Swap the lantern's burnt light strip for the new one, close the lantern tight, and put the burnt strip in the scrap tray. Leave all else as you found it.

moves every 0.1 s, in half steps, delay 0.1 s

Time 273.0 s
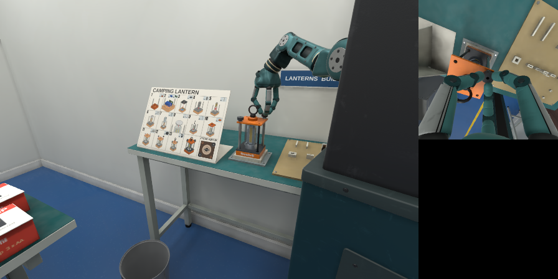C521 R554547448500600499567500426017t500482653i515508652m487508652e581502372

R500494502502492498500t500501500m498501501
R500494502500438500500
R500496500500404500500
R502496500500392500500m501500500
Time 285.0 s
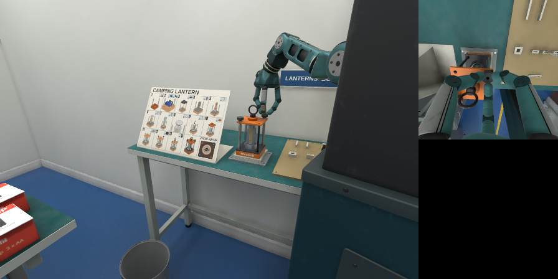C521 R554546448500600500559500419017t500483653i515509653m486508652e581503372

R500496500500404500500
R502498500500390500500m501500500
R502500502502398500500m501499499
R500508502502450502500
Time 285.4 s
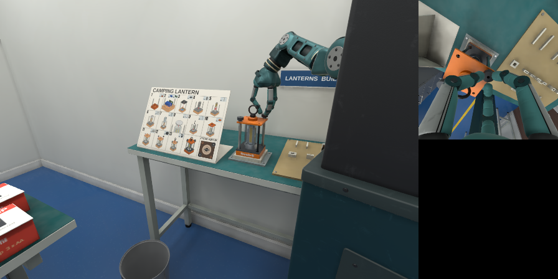C521 R554546448501600500597499474018t500483653i515509653m485509653e583497381

R500516502500512502500
R500514500500566500500
R500512498500598498500
R500512498500612498500t500501499
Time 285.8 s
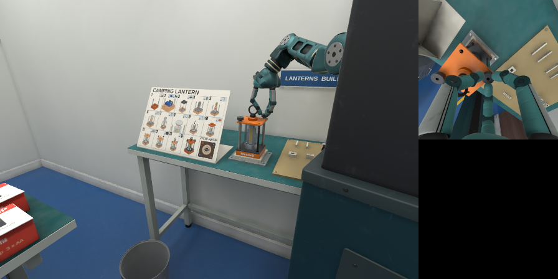C521 R554547448500600500591500458018t500482653i515508652m485508652e583500376

R500510500500604500500
R500500500500552500500
R500492500500492500500t500502500
R500492500500440500500
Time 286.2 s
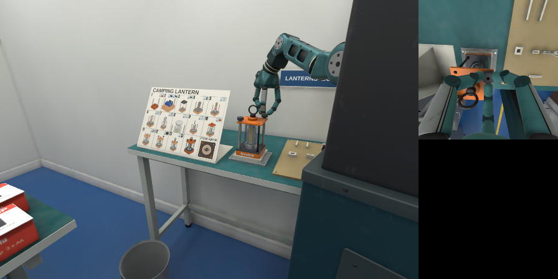C521 R554547448500600499559499419018t500482652i515509653m486508652e581503372

R500494500500406500500
R502496502502390500500t500499500
R502500502502396500500t500499500
R500510502500450502500
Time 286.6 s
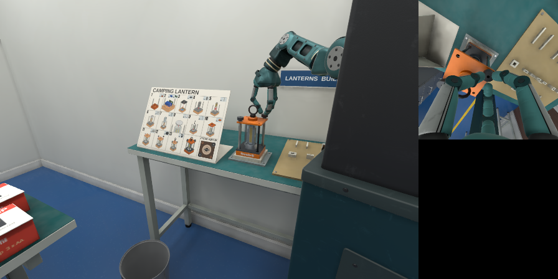C521 R554546448501600500597499474017t500484652i515509652m486508652e583497381

R500518502500512502500
R500514500500564500500
R500512498500598498500
R500512500500612498500
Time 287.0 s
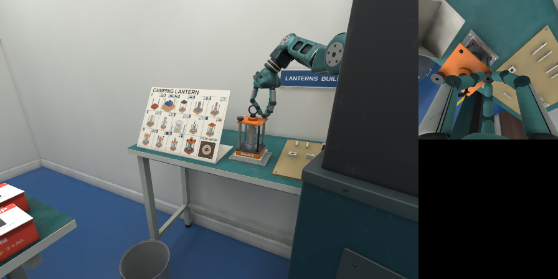C521 R554547448500600500591500459017t500483652i515508652m486508652e583500376

R500510500500604500500
R500500500500552500500
R500492500500492500500m500500501
R500494500500438500500
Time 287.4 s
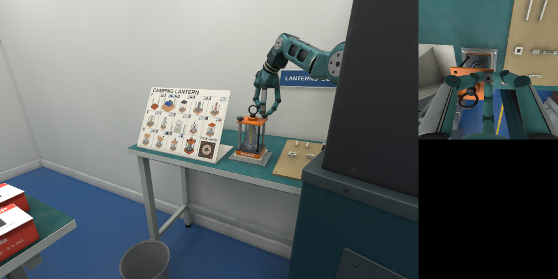C521 R554547448500600499559499419017t500483652i515509652m486508652e581502372

R500496500500406500500
R502496502502390500500
R502498502502398502500
R500508502502450502500
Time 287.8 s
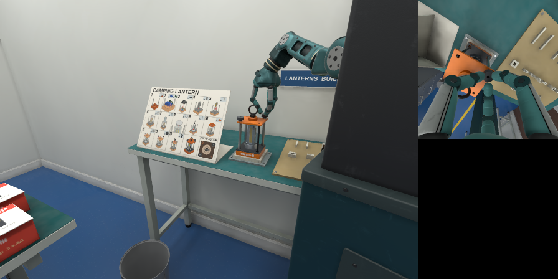C521 R554546448501600500597499474017t500483652i515509652m485508653e583497381

R500518502500512500500
R500516500500564500500
R500512498500598500500
R500512498500612500500
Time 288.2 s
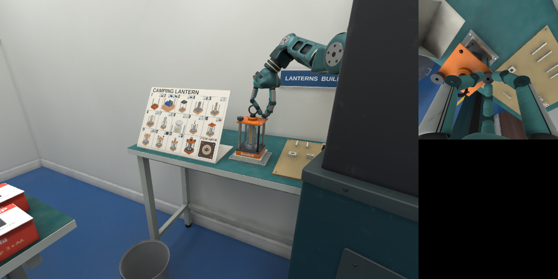C521 R554547448500600500591500459017t500483652i515508652m485508653e583500376

R500510500500604500500
R498500502500552500500m499500500
R500492500500492498500t500501500
R500492500500438498500
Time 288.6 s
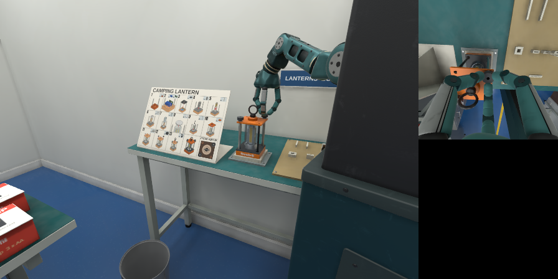C521 R554547448500600500559500419018t500483652i515509653m486508653e581503372

R500496502500404500500
R502498502500392500500
R502500502502398502500
R500508502502450502500
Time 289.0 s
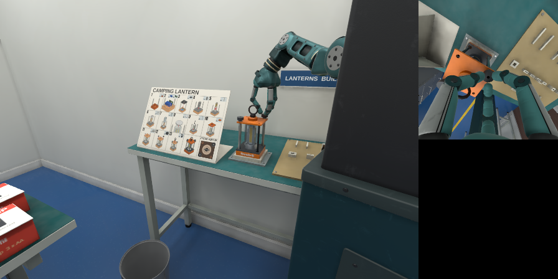C521 R554546448501600500597499474017t500484652i515509653m485509652e583497381

R500516502500512500500
R500514498500564500500
R500512498500598500500t500499500
R500512498500612500500
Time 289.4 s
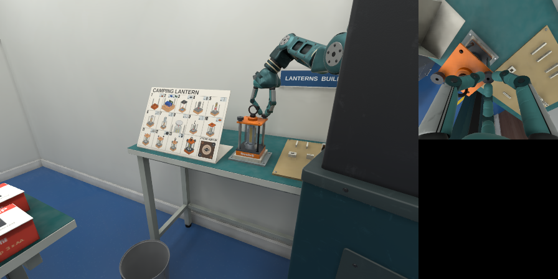C521 R554547448500600500591500459017t500483652i515509652m485508652e583500376

R500510500500604500500m500500501
R500500500500552500500
R500492500500492498500t500500501
R500492500500438498500
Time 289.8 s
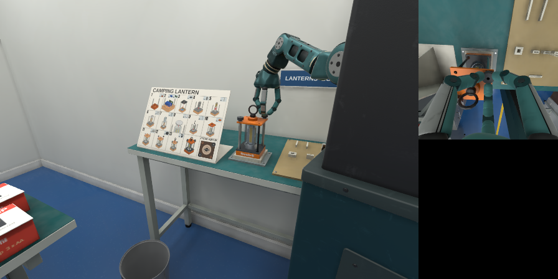C521 R554547448500600500559500419018t500483652i515509653m486508653e581503372

R500496500500406500500
R502498502500392500500
R502500502502398500500
R500508502502450502500
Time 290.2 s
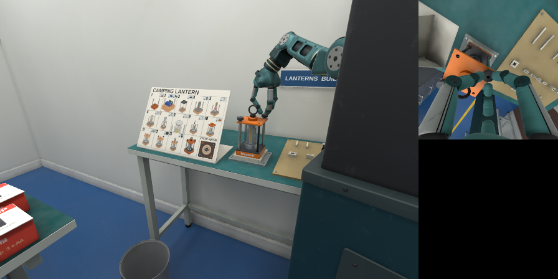C521 R554546448501600500597499474017t500483653i515509652m485508653e583497381

R498516502500512502500
R500514500498564500500
R500512498500596498500
R500512498500612498500t500500499
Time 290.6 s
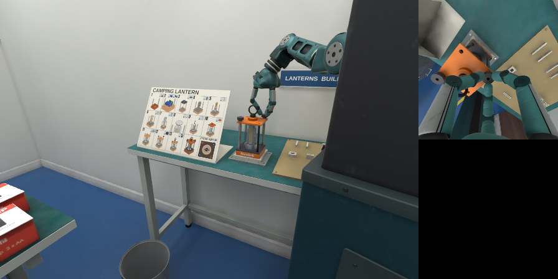C521 R554547448500600500591500459017t500483653i515508652m485508653e582500376

R500510500500604500500
R500500500502554500500
R500492500502500500500t500501500
R500492502500484500500
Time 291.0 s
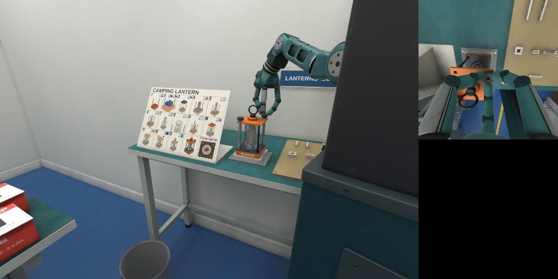C521 R554547448500600500558500418018t500483652i515509653m485508653e581503372

R500494502
hold
hold
R500500500500454500500
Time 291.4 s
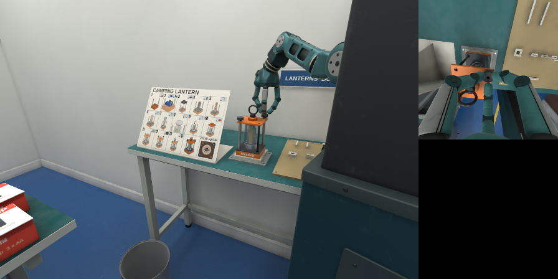C521 R554546448500600500562500422017t500484652i515509652m485508653e581502372

R500500500500408500500
R502498502500388500500
R502502502500398500500
R500510502500450502500
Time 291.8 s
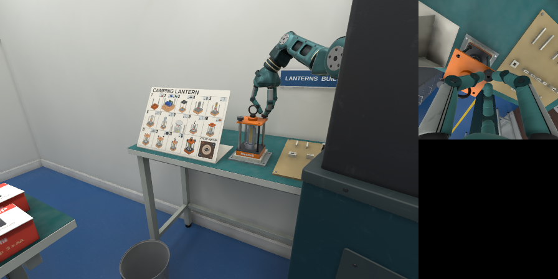C521 R554546448501600500597499474017t500484652i515509652m485508653e583497381

R500516500500512502500
R500514498500564500500
R500512498500598498500
R500512500500612500500
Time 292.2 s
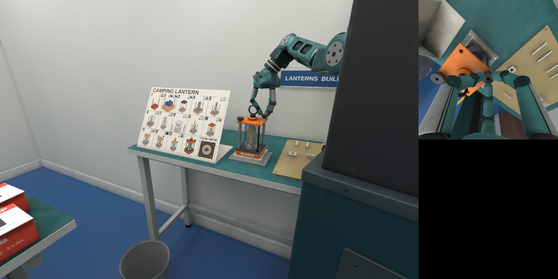C521 R554547448500600500591500459017t500483652i515509652m486508652e583500376

R500510500500604500500
R500502500502552500500
R500492500502492500500t500499501
R500494500500440498500
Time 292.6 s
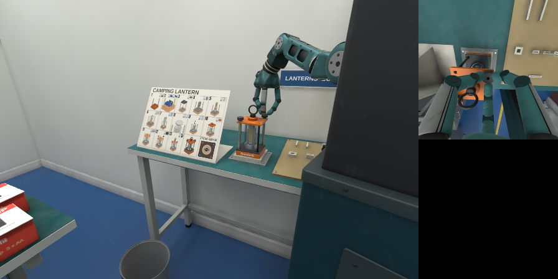C521 R554547448500600500559500419017t500483652i515509653m486508652e581503372

R500496502500406498500
R502498502500390500500t500501500
R502500502500398502500
R500508502500450502500
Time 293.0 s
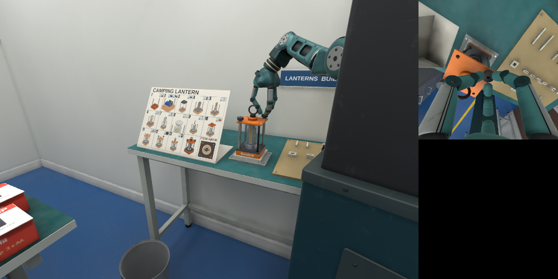C521 R554546448501600500597499474017t500483653i515509652m485508653e583497381

R500516502500512500500
R500514498500564500500
R500514498500598500500
R500512498500612500500
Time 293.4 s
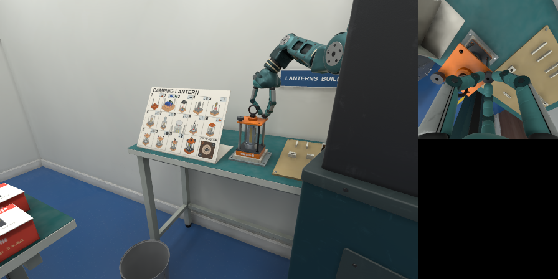C521 R554547448500600500591500459017t500483653i515509652m486508652e583500376

R500510500500604498500t500500499
R498502500502552498500
R500492500502492500500
R500492500500440500500
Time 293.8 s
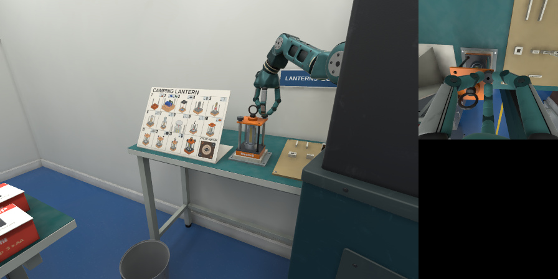C521 R554547448500600500559500419018t500483652i515509653m486508653e581503372

R502496502500406500500
R502498502500390500500t500500501
R500500502502398500500
R500508502502450500500
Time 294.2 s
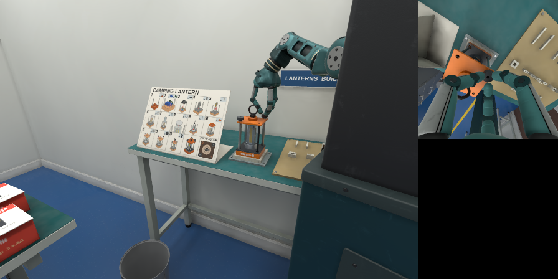C521 R554546448500600500597499474017t500483652i515509653m485508653e583497381

R500516502500510500500
R500514498500564500500
R500512498500598500500
R500512500500612500500
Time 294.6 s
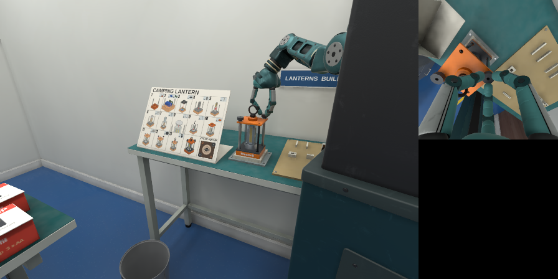C521 R554547448500600500591500459017t500483653i515509652m486508652e583500376

R500510500500604500500t500500499
R500502500500552500500
R500492500500492500500
R500492500500440500500t500501500
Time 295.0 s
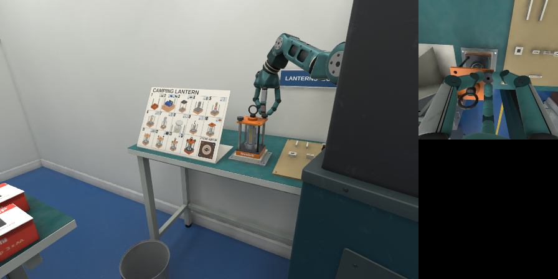C521 R554547448500600499559500419018t500483652i515509653m486508652e581502372

R500496500502406500500
R502498502502390500500
R502500502502398500500
R500508502500450500500
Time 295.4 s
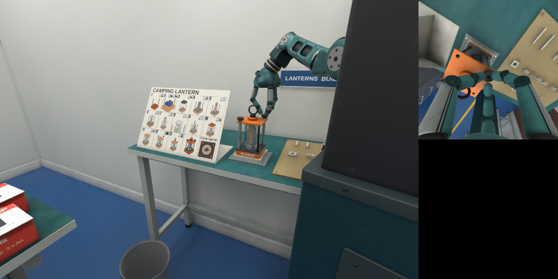C521 R554546448500600500597500474017t500484652i515509652m485508653e583497381

R500518502500512500500
R500514500500564500500
R500512498500598500500
R500512498500612500500t500499501
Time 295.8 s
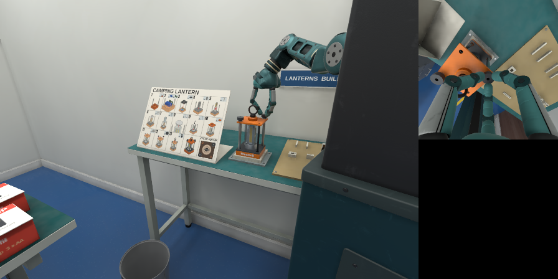C521 R554547448500600500591500459017t500484652i515508652m485509653e583500376

R500510500500604500500
R500500500500552500500
R500492500500492500500
R500494500500438498500m500500499
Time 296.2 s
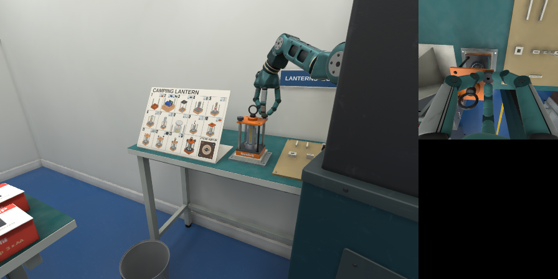C521 R554547448500600499558500419018t500483653i515509653m485509653e581503372

R500496502500404498500
R502496502500390500500
R502500502502398502500m500500501
R500508502502450502500m500500501
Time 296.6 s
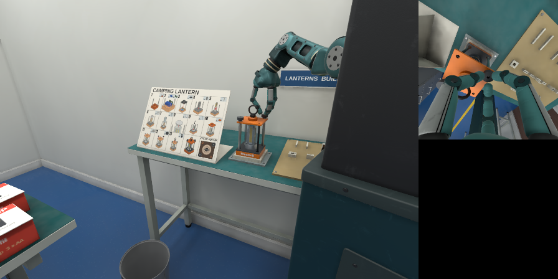C521 R554546448501600500597499474018t500483653i515509652m485508652e583497381

R500516502500512502500
R500514498500566500500
R500512498500598498500
R500512498500612500500t500501499
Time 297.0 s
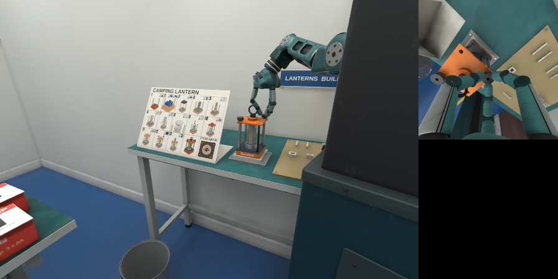C521 R554547448500600500591500458018t500482653i515509652m485508652e583500376

R500510500500604500500
R500500500500552500500
R500492500500492500500
R500492500500438498500t500501500
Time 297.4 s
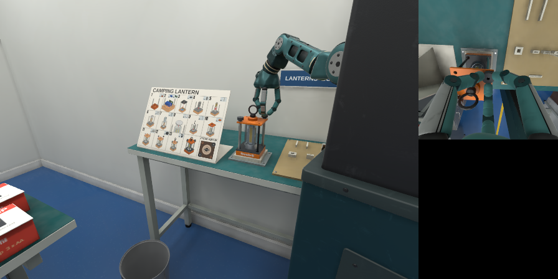C521 R554547448500600500558500419018t500483652i515509653m485508653e581503372

R500496500500404500500
R502498502500392500500
R502500502502398502500
R500508502502450502500
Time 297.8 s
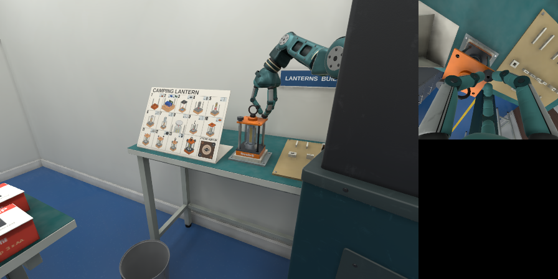C521 R554546448501600500597499474017t500484652i515509652m485508653e583497381

R500516502500512500500
R500514500500564500500t500499500
R500512498500598500500
R500512498500612500500
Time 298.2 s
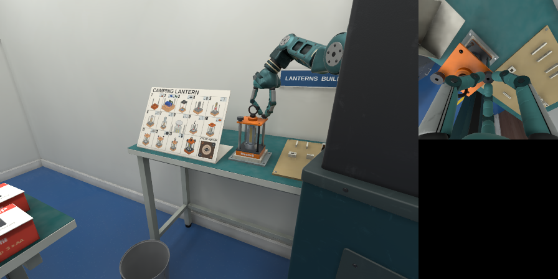C521 R554547448500600500591500459017t500483652i515508652m485508652e583500376

R500510500500604500500t500500501
R500500502500552498500
R500492502500500498500
R500492500500486500500i498499500
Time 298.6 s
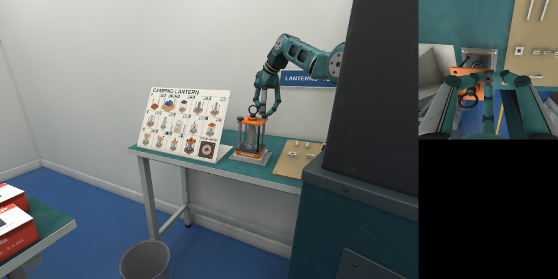C521 R554547448500600500558500419018t500483653i516509653m485509653e581503372

R502494500502494500500i499499500
hold
hold
R498500500500462500500t500498500i502501500m498501500
